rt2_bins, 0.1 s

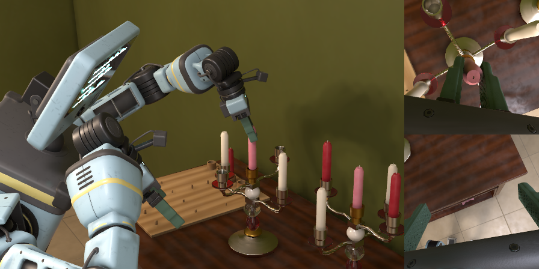R 401 -180 354, 54 20 -82, 34 -94 0, 110. L 600 238 333, 37 0 -93, -2 -100 -1, 20. Base. Camera 493 -1256 928, -2 93 -37, 100 0 -4

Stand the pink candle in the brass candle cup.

0 128 128 128 128 128 128 0 128 128 124 128 128 128 228 128 128 128
